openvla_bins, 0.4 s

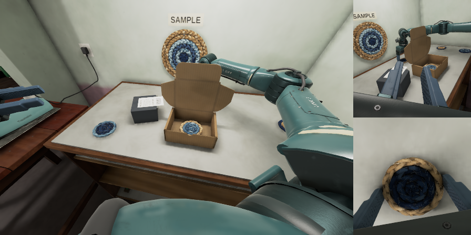R 143 -115 692, 2 62 78, 98 13 -13, 95. L -339 -51 287, 89 -29 34, 42 81 -41, 30. Base. Camera 395, 0 -75 -66

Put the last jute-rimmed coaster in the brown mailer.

129 119 119 128 128 128 210 128 128 128 94 139 116 69 128 128 128
